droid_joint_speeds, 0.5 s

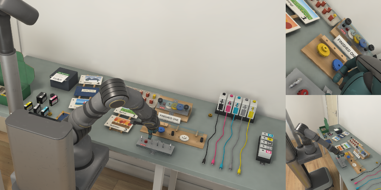R joints 100 33 53 128 20 6 -72, 369 -234 51, 0 0 -100, 100 -8 0, 14, tips 15 21 91, 15 57 92, 5 36 62. Torso joints 534. Base. Camera -894 -551 1166, 79 24 -56, 33 -94 7

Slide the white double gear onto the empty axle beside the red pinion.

[-1.10, -0.08, -1.03, -0.44, 0.27, -0.08, 0.67, 0.83, 0.000, 0.000, 0.000, 0.000, 0.000, 0.000, 0.000, 0.000, 0.002, 0.000, 0.000, 0.000, 0.000]
